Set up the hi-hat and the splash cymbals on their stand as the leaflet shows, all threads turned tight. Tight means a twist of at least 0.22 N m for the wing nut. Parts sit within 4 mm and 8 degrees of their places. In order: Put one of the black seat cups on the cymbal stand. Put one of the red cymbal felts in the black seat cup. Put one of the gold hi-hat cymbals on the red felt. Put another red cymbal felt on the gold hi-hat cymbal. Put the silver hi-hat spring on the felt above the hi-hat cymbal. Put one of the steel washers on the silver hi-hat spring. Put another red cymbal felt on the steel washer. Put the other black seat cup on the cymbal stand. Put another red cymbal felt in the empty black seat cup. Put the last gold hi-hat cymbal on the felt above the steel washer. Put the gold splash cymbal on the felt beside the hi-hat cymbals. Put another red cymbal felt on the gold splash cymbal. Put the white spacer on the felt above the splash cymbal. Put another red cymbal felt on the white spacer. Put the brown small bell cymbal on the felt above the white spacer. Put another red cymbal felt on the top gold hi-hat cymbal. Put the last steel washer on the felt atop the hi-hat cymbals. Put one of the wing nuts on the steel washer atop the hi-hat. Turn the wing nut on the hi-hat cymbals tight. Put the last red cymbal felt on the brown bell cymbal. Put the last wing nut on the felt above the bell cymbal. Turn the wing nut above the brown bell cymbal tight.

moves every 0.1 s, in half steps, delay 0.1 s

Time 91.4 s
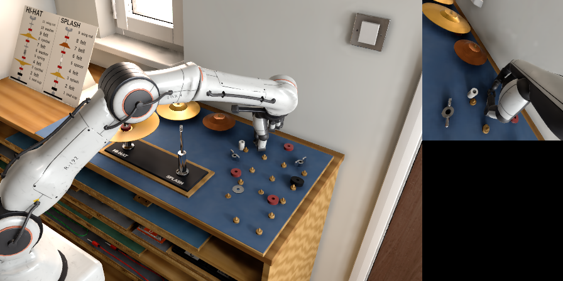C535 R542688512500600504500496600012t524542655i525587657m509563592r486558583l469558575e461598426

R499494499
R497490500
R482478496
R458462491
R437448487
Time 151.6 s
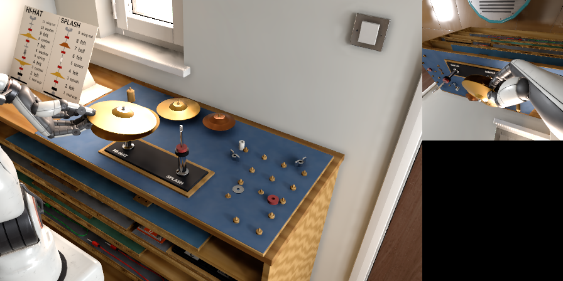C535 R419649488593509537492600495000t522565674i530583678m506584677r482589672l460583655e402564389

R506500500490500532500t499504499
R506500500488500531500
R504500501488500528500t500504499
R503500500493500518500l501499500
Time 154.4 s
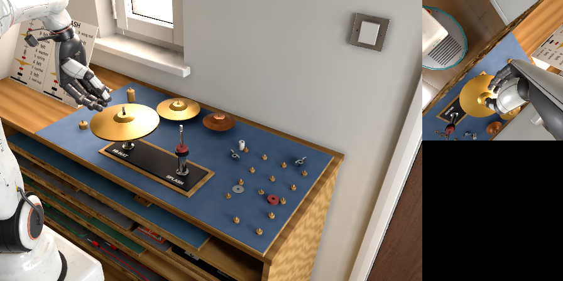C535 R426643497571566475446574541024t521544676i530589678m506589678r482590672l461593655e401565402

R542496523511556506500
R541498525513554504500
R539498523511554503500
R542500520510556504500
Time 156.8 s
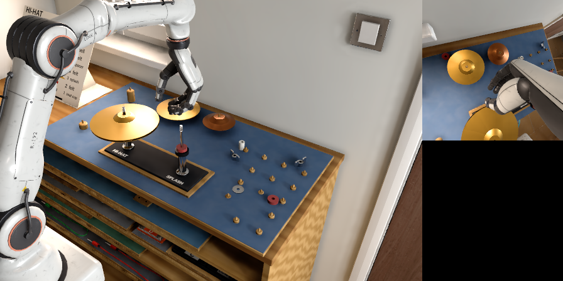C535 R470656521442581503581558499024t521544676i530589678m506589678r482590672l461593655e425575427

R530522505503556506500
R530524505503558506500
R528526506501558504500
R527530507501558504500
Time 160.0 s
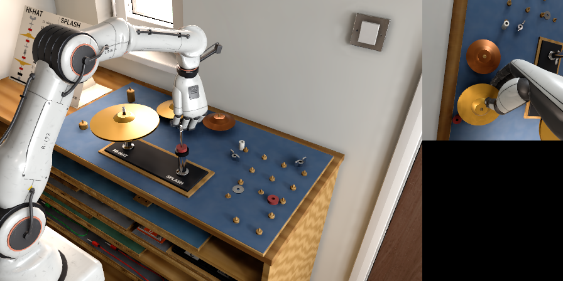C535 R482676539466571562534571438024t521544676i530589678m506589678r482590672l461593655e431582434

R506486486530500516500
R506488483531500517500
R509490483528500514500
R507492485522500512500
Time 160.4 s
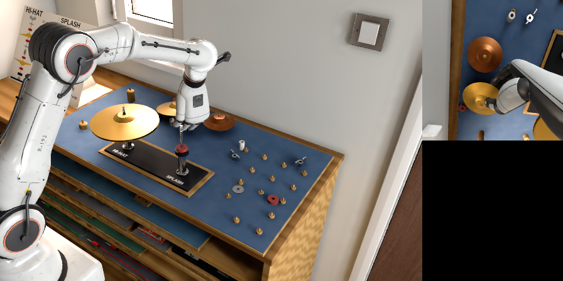C535 R482673538458552575525586455024t521544676i530589678m506589678r482591672l461593655e433579428

R504494490513500507500
hold
hold
hold
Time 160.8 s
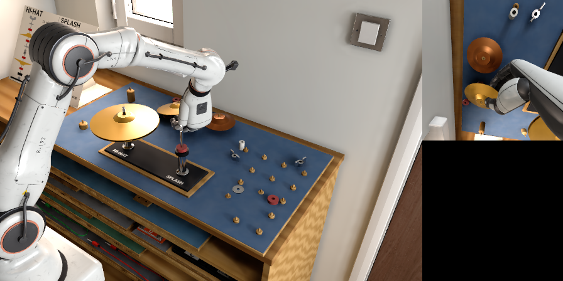C535 R483672537456541580520591464024t521544676i530589678m506589678r482591672l461593655e434578425

Rt500501500i500498500m500497500r500498500l500497500
Rt500503500i500496500m500495500r500496500l500495500
Ri500495500m500495500r500496500l500495500
Rt500503501i500495500m500495500r500496500l500495500
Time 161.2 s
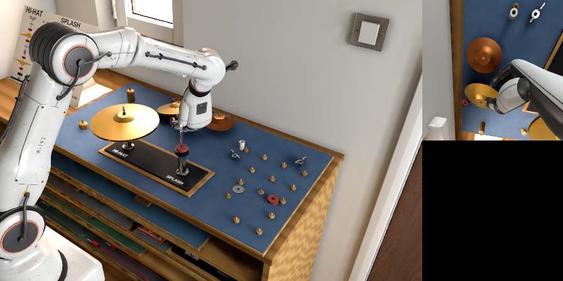C535 R483672537456541580520591464020t521546676i530587678m506586678r482588672l461589655e434578425

Rt500503501i500501500m500500499r500496500l500495500
Rt500504500m500501500r500496500l500495500
Rt500506500r500495500l500495500
Rt500506500r501500500l500495500
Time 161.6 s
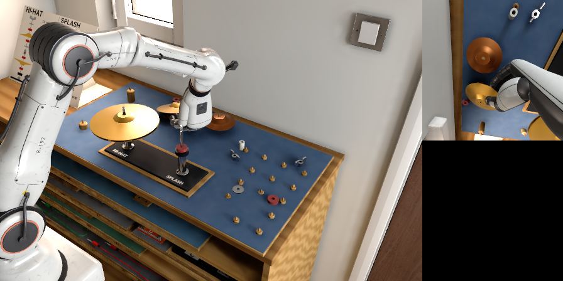C535 R483672537456541580520591464015t521550677i530587678m506585678r482584673l461583655e434578425

Rt500505500r500501500l500495500
Rt500506500r500501500l500496500
Rt500505500
Rt500503498i500497499m500498499l500505500
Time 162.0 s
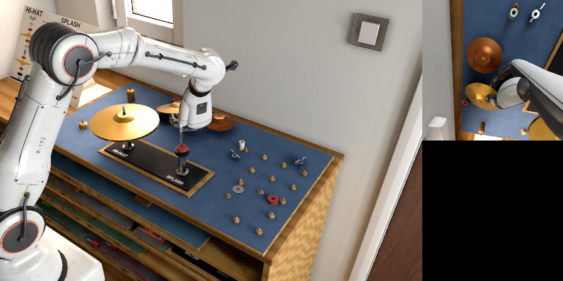C535 R483672537456541580520591464009t521556677i530588678m506586678r482585673l461578655e434578425

Rt501510496i500492498m500495498r501497499l500505500
Rt502518493i500488497m500492498r501496499l500504500
Rt502522491i499487496m500492497r501496499
Rr500497499
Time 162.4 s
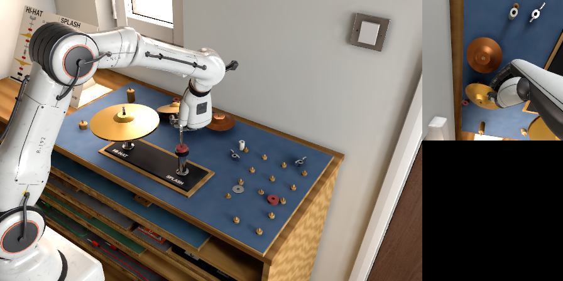C535 R483672537456541580520591464000t522564674i530583677m506581677r483583672l461582655e434578425

R500498497503500500500i499488496
R500496494511500506500m501495498
R501494493520500512500
R503492492524500513500t502517493
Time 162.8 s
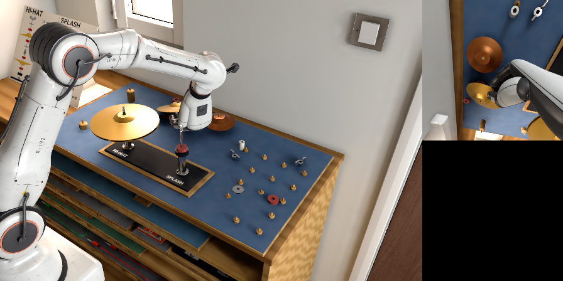C535 R483671537455535582517594469000t522565674i530583677m506581677r482582672l461582655e434578424

R504490490527500516500
R504488490530500516500
R503488492530500516500
R503484492530500516500
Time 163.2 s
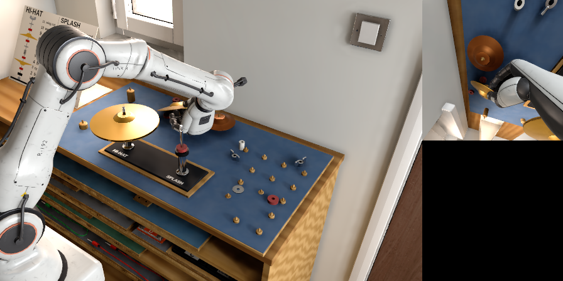C535 R483668536452513587506599489000t522564675i530582677m506581677r483581672l461582655e438578422

R503478492530500516500t502519492
R503472492530500516500
R506466492528500514500
R501466496521500510500
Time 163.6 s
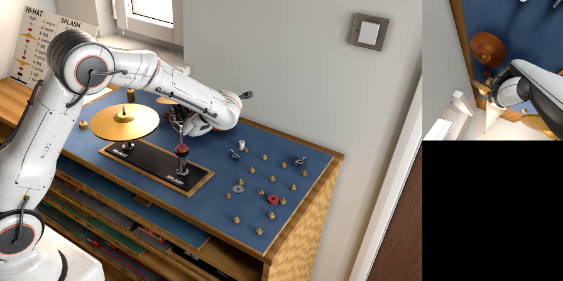C535 R484662535452489587495599510000t522564675i530582677m506581677r483581672l461582655e442580421

R500468497514500509500
R499476499508500506500
R499488499
R499494499503500500500
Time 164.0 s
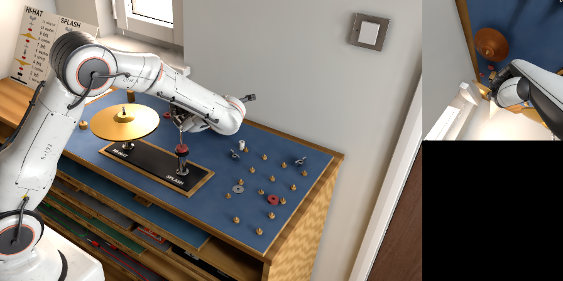C535 R484657535453479586490598518000t522564675i530582677m506581677r483581672l461582655e443581420

hold
hold
R499498499501500501500
hold
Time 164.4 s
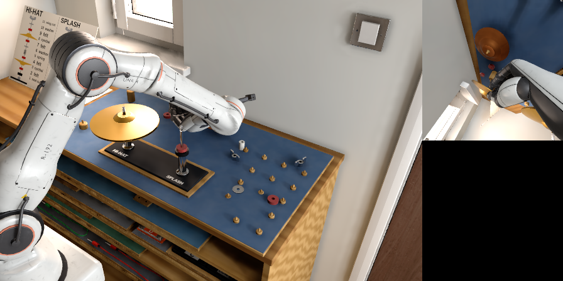C535 R484656534453478586490598519000t522564675i530582677m506581677r483581672l461582655e443581420

hold
R509484475503502500500t501520492m500494498r500500501l500499500
R520472449503504500500
R532458430506506500500
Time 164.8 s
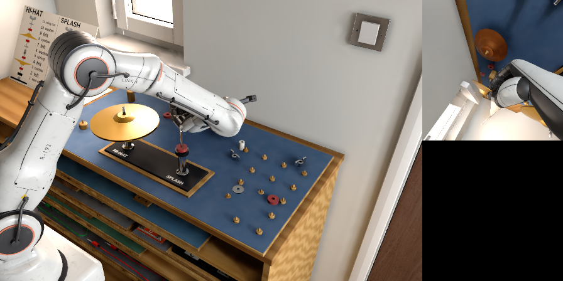C535 R486655531454477586489597520000t522564675i530583677m506581677r482581672l461582655e443580419

R536454423506508500500r500498499
R541450418506508500500
R539450417508508500500
R539450414508510500500
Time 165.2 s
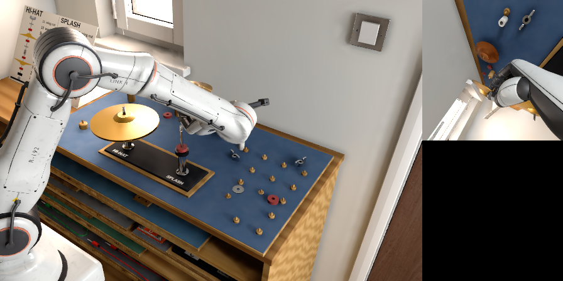C535 R494645514460475588491597524000t522564675i530583677m506581677r482580672l461581655e440575410

R535454413508510500500
R529458410508510500500
R524464407508510500500
R513472401508508500500r500500501
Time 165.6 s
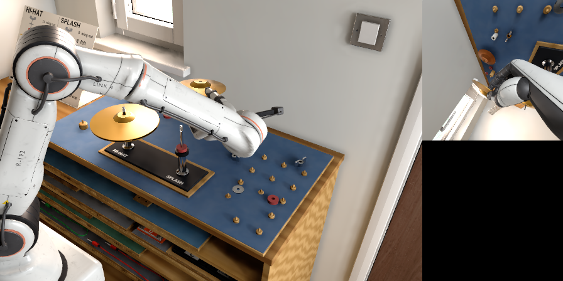C535 R502636495467470590493595529000t522564675i530583677m506581677r482580672l461581655e436572401

R503482397510508499500
R487494398510510499500
R474506402507510499500r500498499
R460520408507508499500
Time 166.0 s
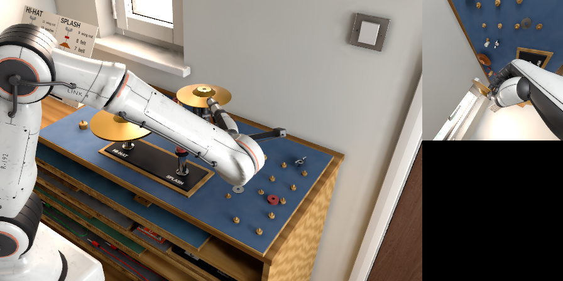C535 R502633473474466591496594534000t522564675i530583677m506581677r482581673l461581655e429569394

R450530415507506499500
R446536424507506499500
R448534439506504500500
R458528460
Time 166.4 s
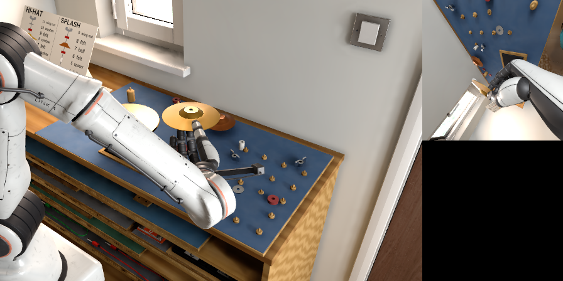C535 R493639455480463591499592538000t522564675i530583677m506581677r482580673l461581655e422566389

R472520477
R483512488501498499500
R492506494
hold
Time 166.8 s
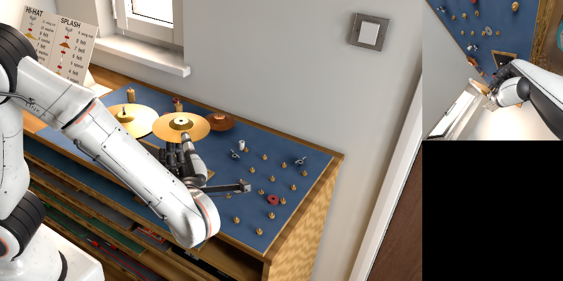C535 R488643450480462590500592539000t522564675i530583677m506581677r482580672l461581655e421566388

hold
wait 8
R499500501
hold
Rt500520491m500494497
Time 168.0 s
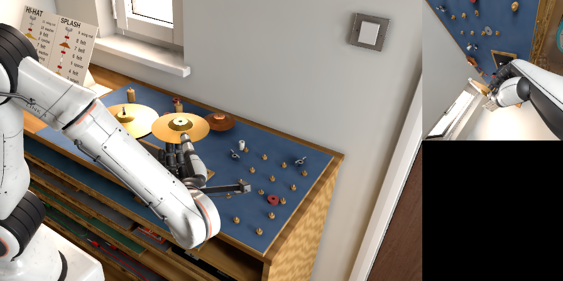C535 R487644451480462590500592539000t522564675i530583677m506581677r482580672l461581655e421566388

hold
hold
R501504501501500499500
R501510501501500496500
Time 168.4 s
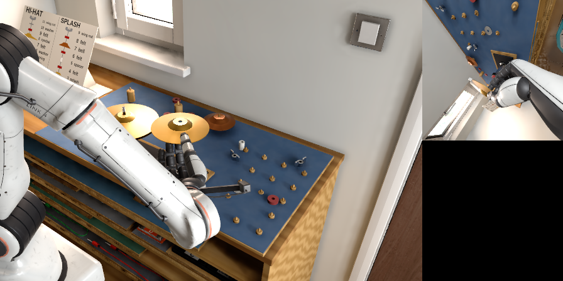C535 R487644451480462590500592539000t522564675i529583677m505581677r482580672l461581655e421566388

R501512501
R500512500
R500512500
R500510500
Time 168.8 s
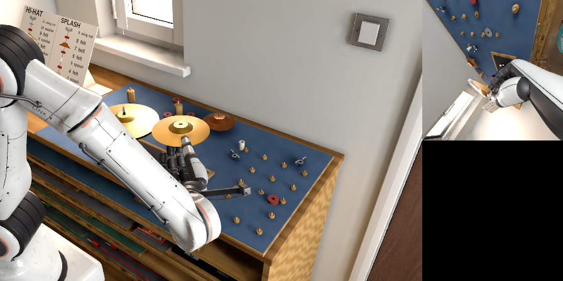C535 R488646451479462590501592539000t522564675i529583677m505581677r482580672l461581655e424567387

R499506501
hold
Ri500487495r500500501
hold
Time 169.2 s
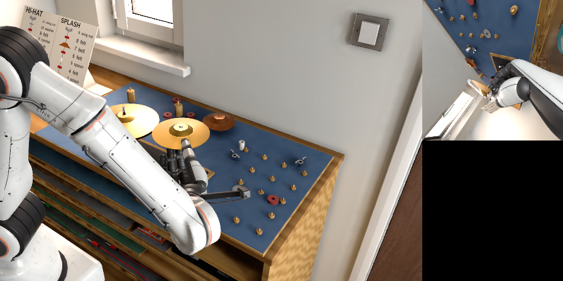C535 R488648451479462590501592539000t522564675i529583677m505581677r482580672l461581655e425567387

hold
R499520499i499488496r500497499
R499540499
R500550500
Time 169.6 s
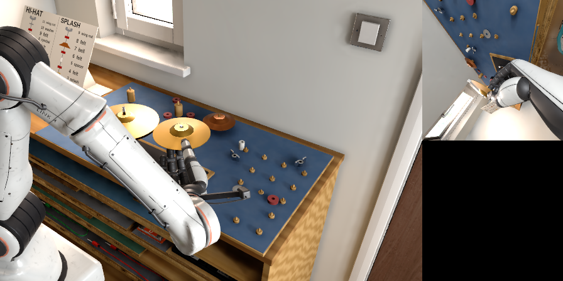C535 R488650451479462590502592539000t522564675i530582677m505581677r482581674l461581655e427568387

R500552500
R497548500
R497536500
R497518500
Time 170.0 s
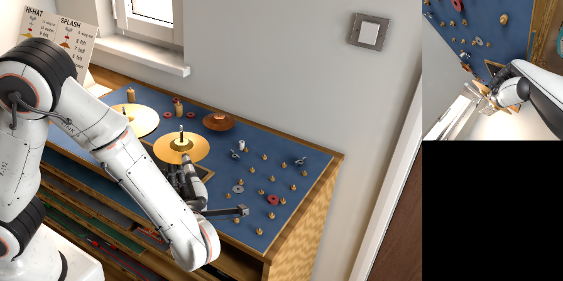C535 R488661451479461590501592540000t522564675i530583677m505581677r482579673l461581655e436571386

hold
R500502500
hold
R500498500
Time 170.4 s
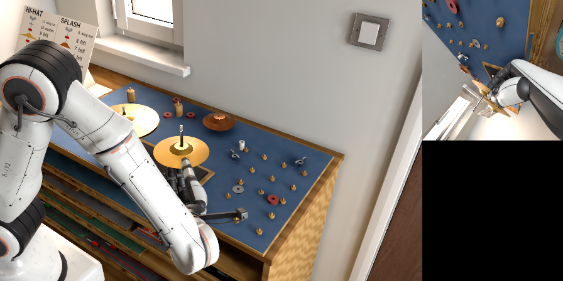C535 R488663451479463590501592539000t522564675i530583677m505581677r482579673l461581655e438572386

hold
hold
hold
R497500500500500500500t499517493i500489496m501495498r500499500
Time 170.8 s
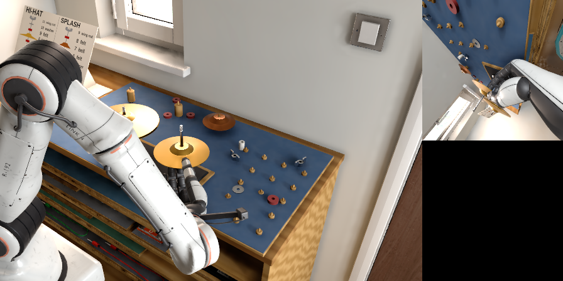C535 R488663451479462590501592539000t522564675i530583677m505581677r482579673l461581655e438572386

Rt500507497i500495498m500498499
Rt500499500i500501500m500501500r500501500
R500498500t500499500l500501500
Rt500499500i500502500m500502500r500502500l500503500
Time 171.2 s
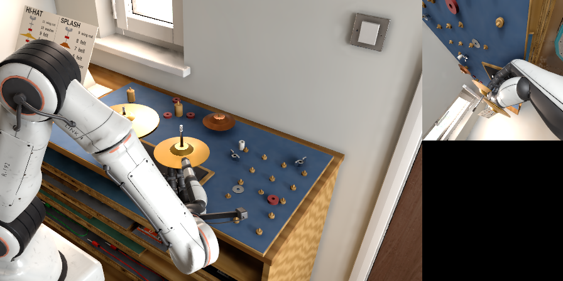C535 R488663451479463591501592538000t522562675i530583677m505581677r482580673l461581655e437572386

Rt500499500i500502500m500502500r500503500l500504500
Rt500495500i500505500m500505500r500505500l500506500
Rt500485500i500510500m500510500r500509500l500509500
Rt499485501i500508500m500511500
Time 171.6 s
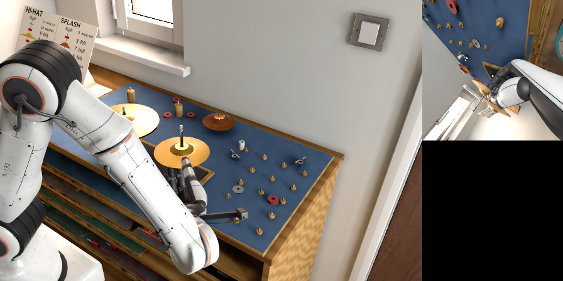C535 R488663451479463590501592538004t522560675i530586677m505584677r482583673l461585655e437572386

Rm500508501
R499500499t500495501i500499501m500502501r500501499
R502500484i500497501m500500501
R506500463t500498500i500496500
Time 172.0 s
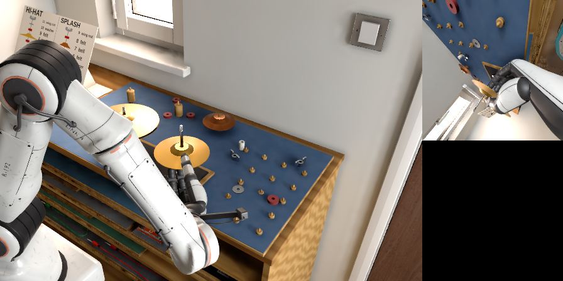C535 R488663451479463590501592539027t521545676i530594678m505594678r482590673l461593655e437572386

R510498451t500499500i500496500m500498500
R511496448503500500500m500497500
R509482455m500496500
R509466466
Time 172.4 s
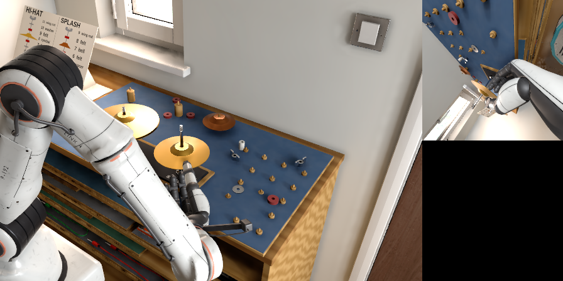C535 R490663441480462590501592539026t521544676i530590678m505592678r482590672l461593655e439573382

R510458473
R509462477
R507474485
hold
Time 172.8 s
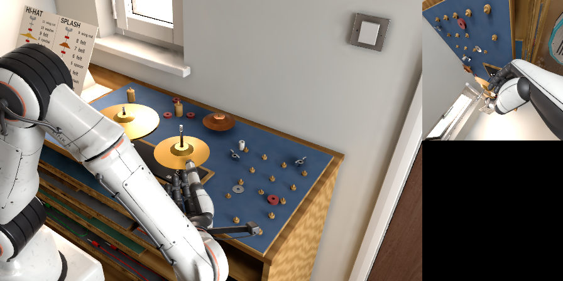C535 R492655434480462590501592539024t521544676i530589678m505589678r482590672l461593655e434571381

hold
hold
hold
Rt500496501i500506501m500497498
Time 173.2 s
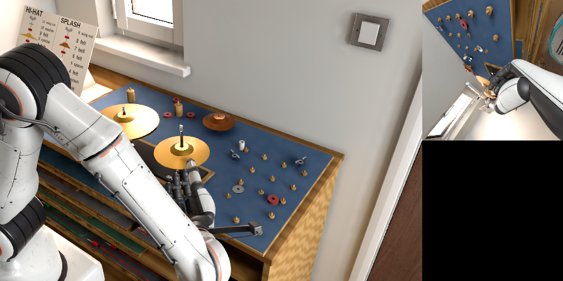C535 R492654434480462590501592539024t521544676i530589678m505589678r482590672l461593655e434571381

Rt499480504i498524504m501483484r501488493l502496498
Rt500464503i495544502m502471457r503472471l507476486
Rt500449499i494548498m503480443r504466442l510463462
Rt501461496i494533495m502491448r501482438l508468439
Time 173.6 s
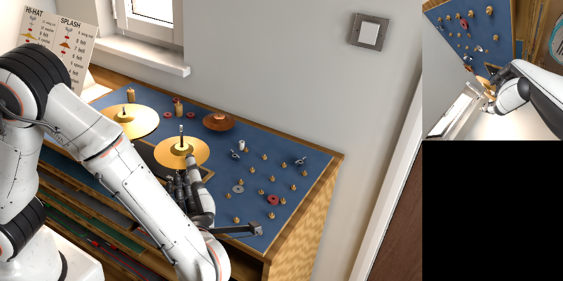C535 R492654434480461590501592540054t521518680i527623682m507564648r486569653l465577647e435571380

Rt500475495i496518495m501503474r500496458l502488448
Ri498507498m500499488r500502479l500499472
Rt500496499m500499495r501500492l500503492
Rr501500497l500501496
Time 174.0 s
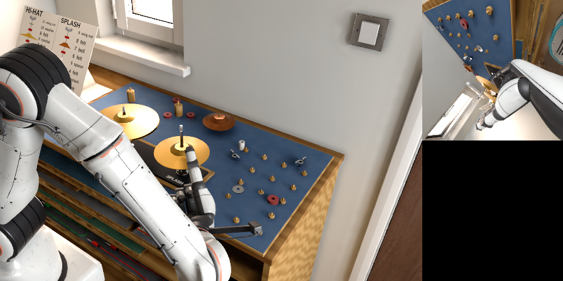C535 R492654434480462590501592540099t521485675i522649676m508562608r485557598l469555589e435571380

Rr501500497l501500497
Rr500500498l500500497
hold
hold
Rl501500500
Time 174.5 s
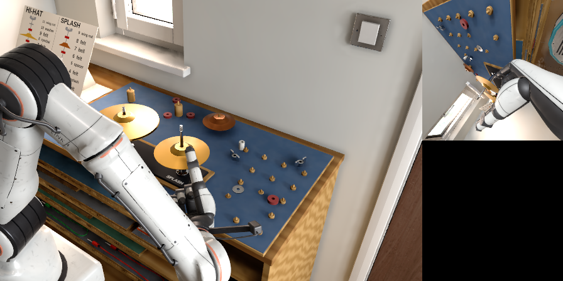C535 R492654434480461590501592540099t521484675i522647677m509562605r486557594l470555584e435571380

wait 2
R501468510496494493500t500501501i499498501
R503440523493488484500t500507501i499492501
R506430550489480474500t500511501i500488501
R510436576486470463500t500514501i500489500
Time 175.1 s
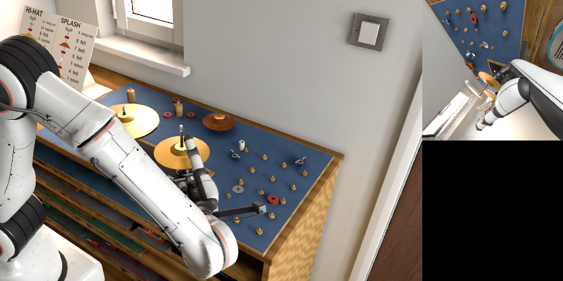C535 R492647437471467590506593536093t521487676i521641678m509562605r486557594l470555585e430569383

R510452593485464456500i500488500
R509472595488464456500i500487500
R509484595489464457500i500487500
R507492593491466456500t500501498i500488500
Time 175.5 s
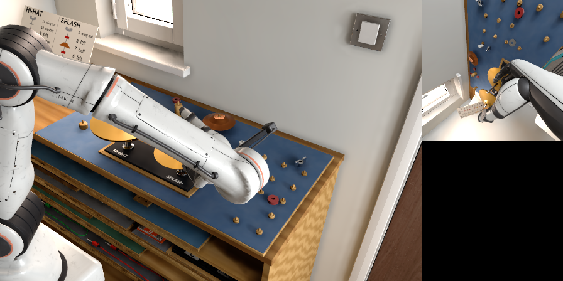C535 R493639457441490580526591531071t521501678i521625678m509562605r486557594l470555585e427568390

R505500591492466455500t500508499i500487494
R503506586492464455500t500511500i500488489
R502508585495464455500t500511500i502488482
R502510585496464456500t500512500i502489484
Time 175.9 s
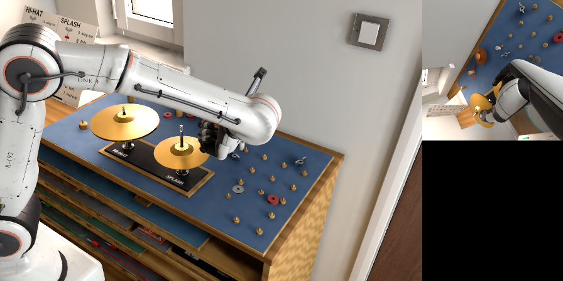C535 R493641475421518559546581537054t521509677i522607669m509562605r486557594l470555585e431569397

R499514582498464455500t500511497i502490490
R498516581499464453500t500510493i500497496
R496518579501464455500t500510486i500497499
R495520581501464455500t501511481
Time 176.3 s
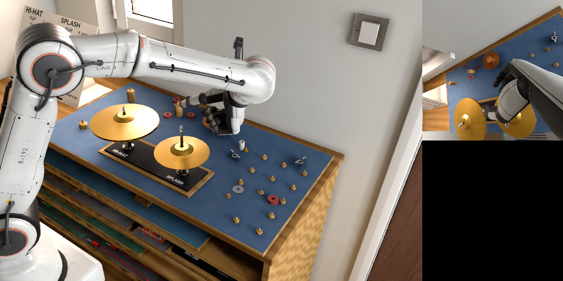C535 R492645492418546535558563552035t522523672i524597656m509562605r486557594l470555585e435572405

R493524576502464456500t502511485i500498500
R491524576505462456500t501507494
R491528573506464455500t500500504i501495499m500500499r500500499l500500499
R489530575506464455500t499496502i500499500m500500501r500501500l500500501
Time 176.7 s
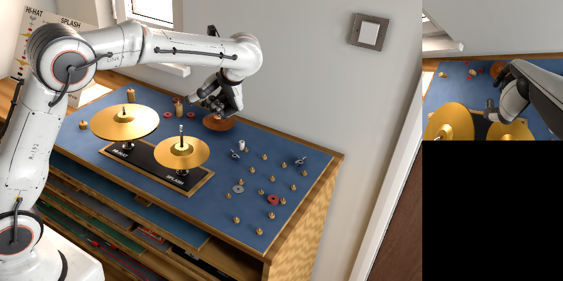C535 R492652508430571513557544570022t523535656i524596656m509561605r486557594l470555585e436575414

R488534573508462456500t501500497m500500501r500500501l500500501
R488538573509462455500t501503495r500500501
R485542573510462456500i500501500
R484544575510462456500t500503499i500499500l500500499
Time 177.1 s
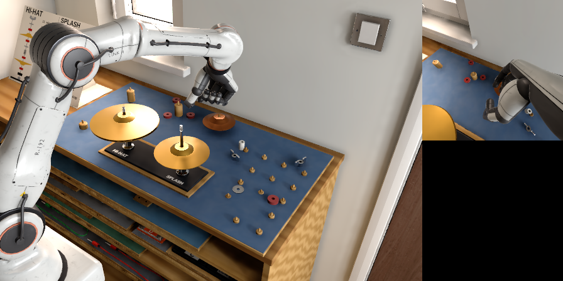C535 R491660524455589500544522587022t524535655i524595656m509561606r486557594l470555585e435577421

R484550575513464456500i500501500
R481558578515464455500t500502500
R479564570513466459500i500501500
R482564562513470465500
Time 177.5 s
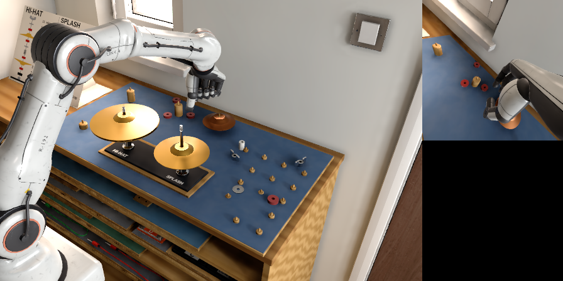C535 R488672541486599499521504598020t524537655i524596656m509561606r486557594l469555584e433579429

R490552541509482477500
R493540521504494490500
R497522508
R499510501504500499500
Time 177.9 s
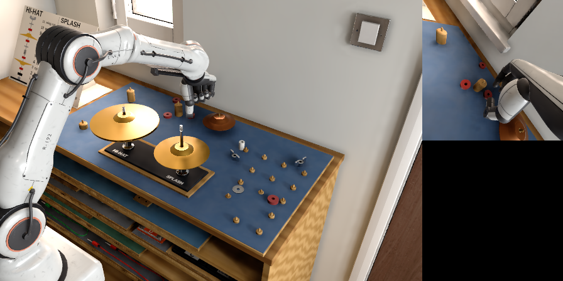C535 R486682549500600502510498599020t524538655i524596656m509561606r486557594l469555584e433583435

hold
hold
hold
hold
hold
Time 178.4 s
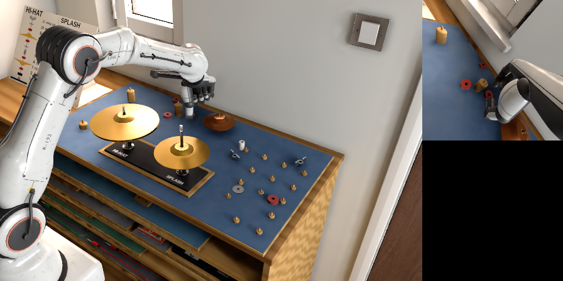C535 R486683550500600503510497599020t524538655i524596656m509561606r486557594l469555584e433583435

hold
hold
R500498497
hold
R500498497
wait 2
R500506497
R500516497
R500524497
R499524499
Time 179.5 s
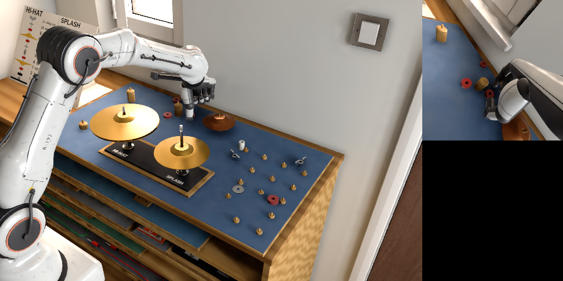C535 R487685549500600503510497599020t524538655i524596656m509561606r486557594l469555584e433583435

R499514499500500500500
hold
hold
hold
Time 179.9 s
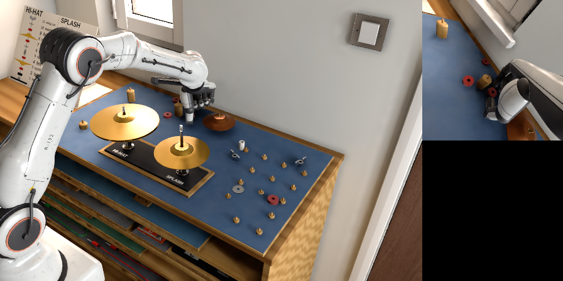C535 R487688549500600503510497599020t524538654i524596656m509561606r486557594l469555584e434584436

Rt501505500i500495500
hold
hold
Ri501495500
hold
